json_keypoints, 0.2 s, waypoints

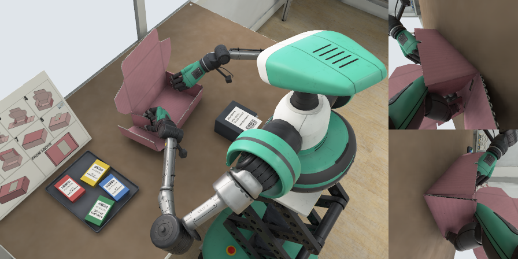R 564 -79 33, 74 9 -67, -12 99 1, 6, tips 20 38 123, 21 58 123, 4 59 123, -12 59 121, -27 63 109. L 521 148 29, 76 23 -60, -18 97 13, 0, tips 15 -37 124, 20 -50 125, 4 -48 122, -12 -46 120, -28 -49 109. Base. Camera -107 746 1164, 34 -49 -80, -80 -60 3
{"right": {"points": [475.4, -90.8, 113.1, 565.4, -92.3, 32.7, 562.2, -66.7, 32.9], "thumb": [19.7, 37.9, 123.4], "index": [20.9, 58.1, 123.3], "middle": [4.2, 59.2, 123.2], "ring": [-12.2, 59.3, 121.4], "little": [-27.3, 63.4, 109.4]}, "left": {"points": [429.1, 120.8, 101.1, 519.0, 157.7, 29.9, 522.7, 138.2, 27.3], "thumb": [15.0, -36.6, 124.0], "index": [20.0, -50.1, 125.1], "middle": [4.5, -48.5, 121.9], "ring": [-11.8, -45.5, 120.0], "little": [-28.1, -49.2, 109.5]}, "base": [0.0, 0.0, 0.000]}

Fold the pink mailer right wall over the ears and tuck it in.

{"right": {"points": [468.1, -93.1, 85.6, 564.4, -87.7, 13.5, 561.4, -67.7, 13.8], "thumb": [17.7, 53.9, 116.4], "index": [20.9, 56.8, 121.9], "middle": [4.5, 59.9, 123.0], "ring": [-11.9, 60.2, 121.3], "little": [-27.4, 63.3, 109.5]}, "left": {"points": [431.5, 121.0, 98.8, 521.2, 158.1, 27.5, 524.9, 138.7, 24.9], "thumb": [17.0, -56.1, 116.4], "index": [19.6, -38.2, 119.9], "middle": [4.1, -45.7, 120.4], "ring": [-11.3, -42.9, 118.7], "little": [-27.9, -50.1, 109.5]}}
